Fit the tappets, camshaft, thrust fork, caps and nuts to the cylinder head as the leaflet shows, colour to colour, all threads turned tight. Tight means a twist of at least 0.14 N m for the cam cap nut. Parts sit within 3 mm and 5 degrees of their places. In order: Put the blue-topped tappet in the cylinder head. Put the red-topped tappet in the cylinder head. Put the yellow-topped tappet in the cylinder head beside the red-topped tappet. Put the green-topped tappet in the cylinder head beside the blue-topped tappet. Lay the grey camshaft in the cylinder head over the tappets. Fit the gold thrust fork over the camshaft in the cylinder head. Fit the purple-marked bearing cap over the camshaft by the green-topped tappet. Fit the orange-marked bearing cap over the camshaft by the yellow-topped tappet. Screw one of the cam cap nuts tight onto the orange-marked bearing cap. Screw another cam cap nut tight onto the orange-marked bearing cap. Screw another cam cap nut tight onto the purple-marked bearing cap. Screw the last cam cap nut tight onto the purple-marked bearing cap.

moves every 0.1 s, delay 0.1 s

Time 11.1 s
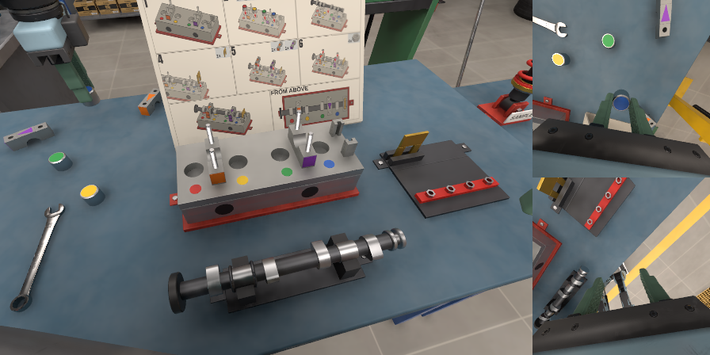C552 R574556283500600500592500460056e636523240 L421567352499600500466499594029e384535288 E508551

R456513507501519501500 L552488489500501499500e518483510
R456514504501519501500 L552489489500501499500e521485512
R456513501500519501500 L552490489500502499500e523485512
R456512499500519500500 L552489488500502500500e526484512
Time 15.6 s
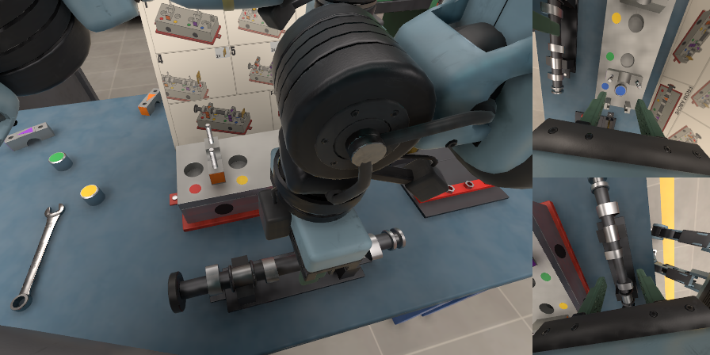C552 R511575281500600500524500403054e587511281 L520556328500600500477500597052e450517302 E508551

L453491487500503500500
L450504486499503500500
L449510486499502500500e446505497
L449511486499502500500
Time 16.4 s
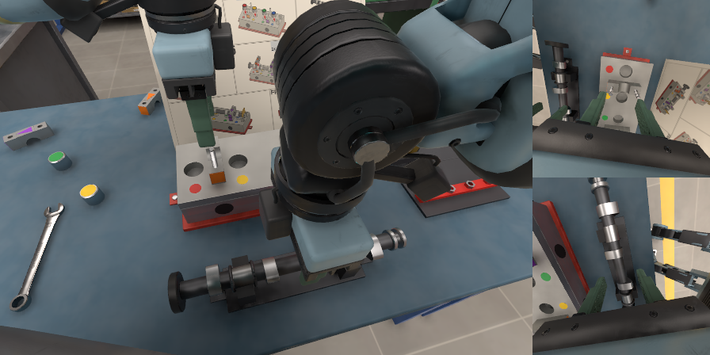C552 R511575281500600500524501403054e588511281 L478557316500600500484500599052e407519299 E508551

L449511485499502500500e452511476
L449511485499503500500e453512472
L450511486499503500500e456512469
L450511486499503501500
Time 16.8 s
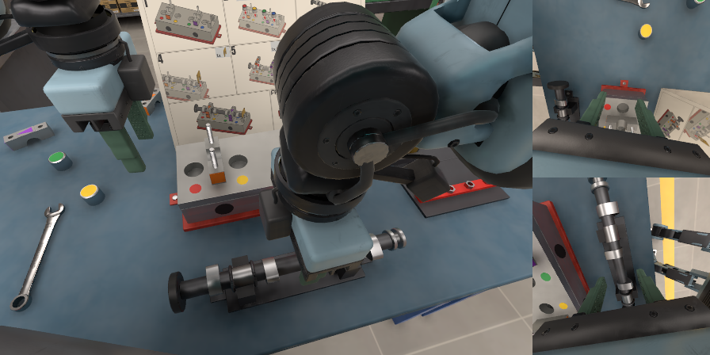C552 R511575281500600500524500403054e587512281 L456563310501600501488500599052e386524288 E508551

L449511486499503501500
L449511486500502500500
L449510485500502500500
L450510485500503500500
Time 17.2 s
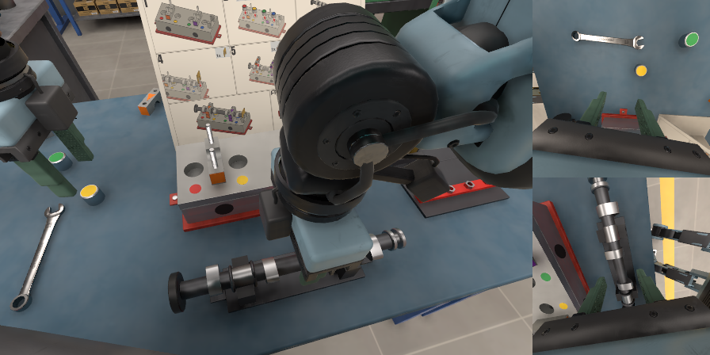C552 R511575281500600500524500403054e588512281 L434568303500600500492500600052e369531272 E508551

L450511486500503500500
L450511486500503501500
L449511485499502501500
L449510486499502500500
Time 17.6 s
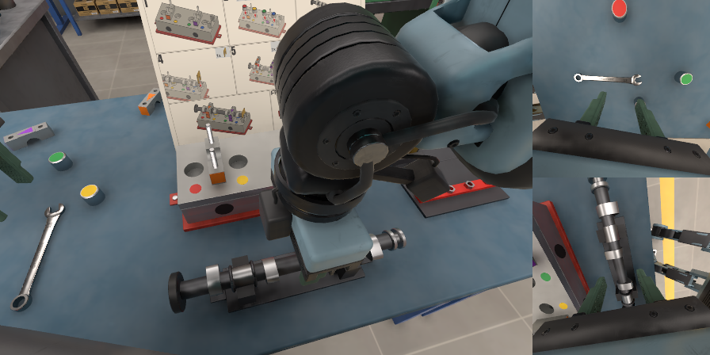C552 R511575281500600500524500403054e587512281 L415572298500600501496499600052e357537250 E508551

L450510486500503500500
L450511486500503500500e494511454
L450511485500503500500e497512457
L457513488e499509466
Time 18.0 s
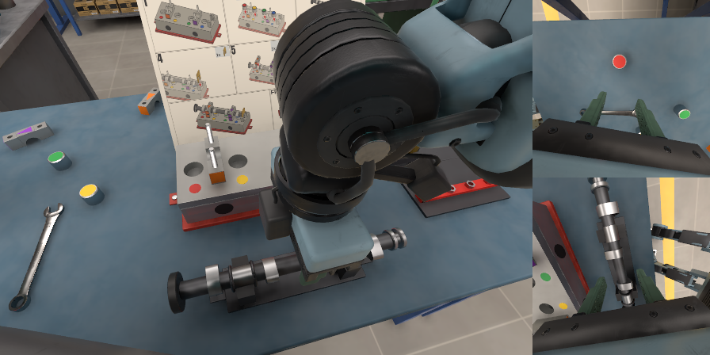C552 R511574281500600500524500403054e587511281 L390576291501600500500500600052e353540228 E508551

L471516492500501501500e500504476
L485515496e500501487
L494508498e499500495
L499502500e500500499
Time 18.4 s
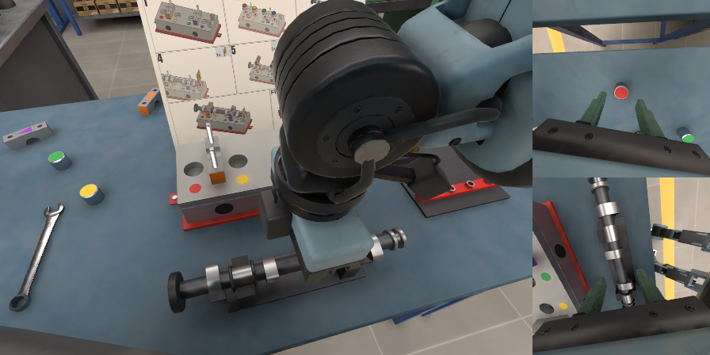C552 R511575281500600500524500403054e587511281 L379583288500600500502500600052e353544217 E508551

Le500500500
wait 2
L500510500
L499519499
L499519499
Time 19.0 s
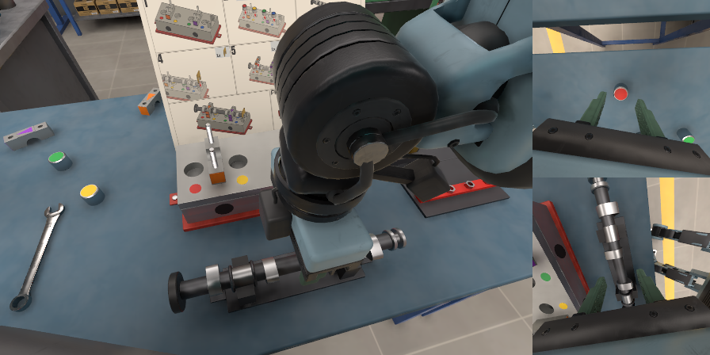C552 R511575281500600500524500403054e587511281 L379584288500600500502500600052e353544217 E508551

L500514500
L501508500
L500503500
hold
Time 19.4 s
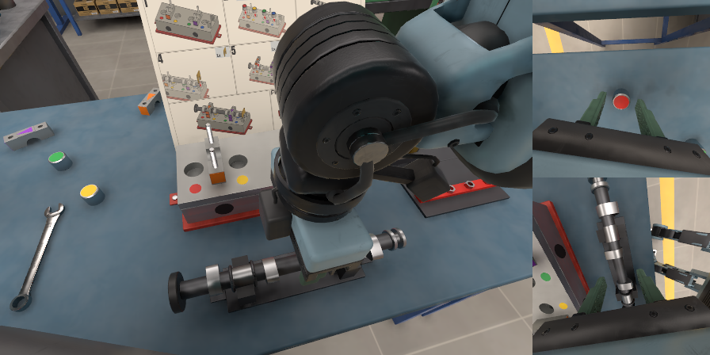C552 R511575281500600500524500403054e587511281 L379591287500600500502500600052e353543215 E508551

hold
L500500500500501500460
L500500500500501500460
L500500500500500500460
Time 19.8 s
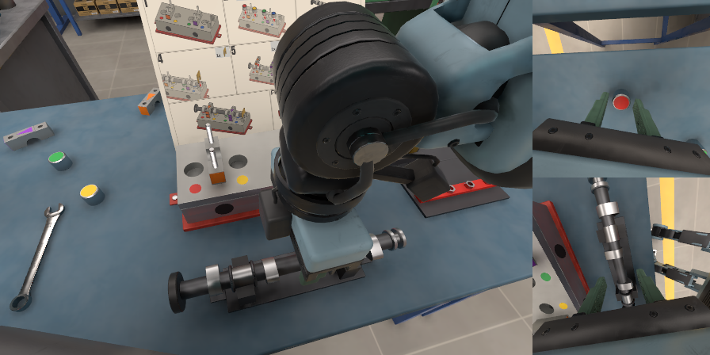C552 R511575281500600500524500403054e587511281 L379591287500600500502500600043e353543215 E508551

L500500500500499500470
hold
hold
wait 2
L509490503
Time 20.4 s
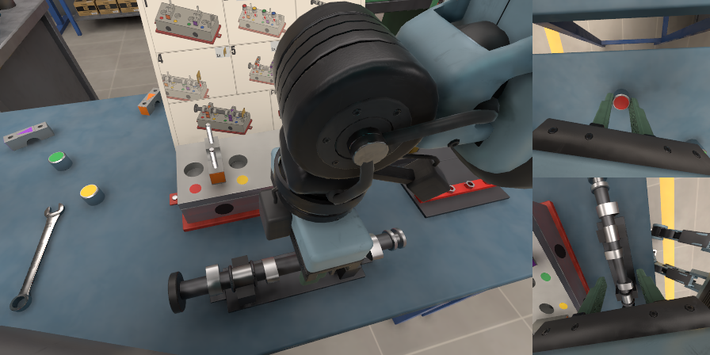C552 R511575281500600500524500403054e587511281 L379591287500600500502500600029e353543215 E508551

L519481506500499500500
L533481510500497500500
L543484514500496500500
L548486515500496500500
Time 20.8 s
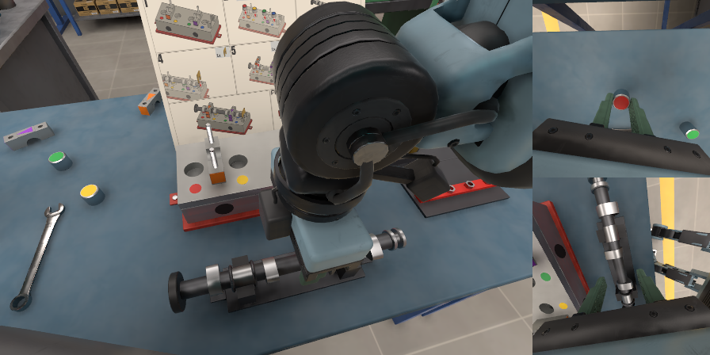C552 R511575281500600500524500403054e587511281 L389584291500600500499500600029e353542222 E508551

L549487515500496500500
L549487515500497500500
L549487515500497499500
Re499500500 L549487515500496499500e517487550
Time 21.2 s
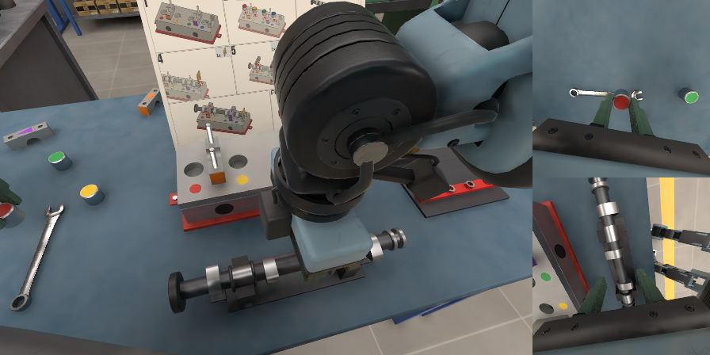C552 R511575281500600500524500403054e587511281 L410578297499600500494500600029e355539243 E508551

L549486515500495500500
L548486515501496500500
L548487515501496500500
L549487515500496500500
